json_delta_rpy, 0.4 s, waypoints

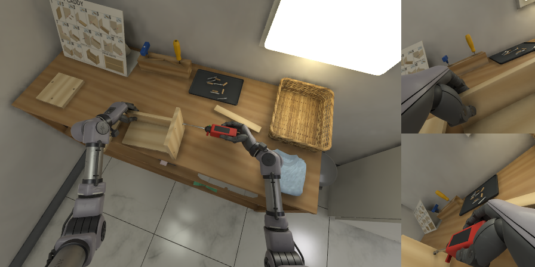R 530 -98 859, 19 97 -14, 96 -21 -17, 35, tips 15 19 125, 22 69 125, 5 70 125, -13 71 122, -32 64 109. L 616 296 836, 24 -34 -91, -93 20 -32, 9, tips 15 -38 124, 22 -62 126, 5 -61 126, -12 -61 122, -30 -55 109. Base. Head 0 66. Camera 219 0 1528, 41 0 -91, 0 -100 0

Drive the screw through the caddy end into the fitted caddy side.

{"right": {"position": {"x": 1.1, "y": 6.7, "z": 0.2}, "rotation": {"roll": 0.6, "pitch": 1.1, "yaw": 0.2}, "grip": 0.21, "thumb": {"thumb_x": 11.8, "thumb_y": 49.8, "thumb_z": -23.2}, "index": {"index_x": -1.9, "index_y": -26.5, "index_z": -9.8}, "middle": {"middle_x": 0.0, "middle_y": -16.7, "middle_z": -5.7}, "ring": {"ring_x": -1.0, "ring_y": -6.2, "ring_z": -1.4}, "little": {"little_x": 0.4, "little_y": 0.6, "little_z": 0.0}}, "left": {"position": {"x": 0.6, "y": -4.4, "z": 0.8}, "rotation": {"roll": -0.5, "pitch": -1.0, "yaw": 0.0}, "grip": 0.00, "thumb": {"thumb_x": 6.7, "thumb_y": -40.1, "thumb_z": -22.0}, "index": {"index_x": -2.1, "index_y": 29.6, "index_z": -14.7}, "middle": {"middle_x": 0.0, "middle_y": 19.9, "middle_z": -12.0}, "ring": {"ring_x": 1.1, "ring_y": 10.1, "ring_z": -4.4}, "little": {"little_x": 0.1, "little_y": 0.8, "little_z": 0.0}}, "base": {"forward": 0.1, "left": 0.0, "turn_left": 0.0}}
